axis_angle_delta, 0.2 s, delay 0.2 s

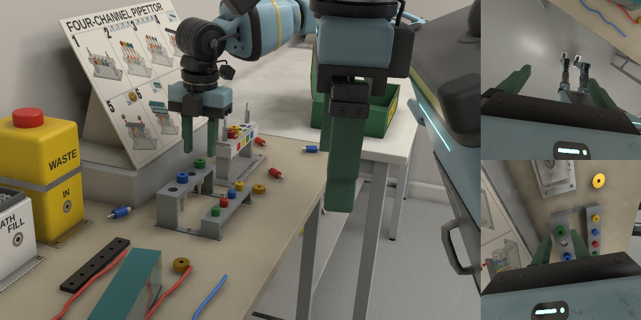R 498 -349 106, 0 -1 -100, -97 25 0, 38. L 291 222 325, 0 0 -100, 0 -100 0, 110. Base. Camera 330 660 502, 8 -92 -38, -99 -10 4

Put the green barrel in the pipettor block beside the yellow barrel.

right position: 0.0 -0.1 -0.8; rotation: 0.73 -0.65 -0.20 0.1
left position: 0.0 0.0 0.0
base: 0.0 0.0 0.0
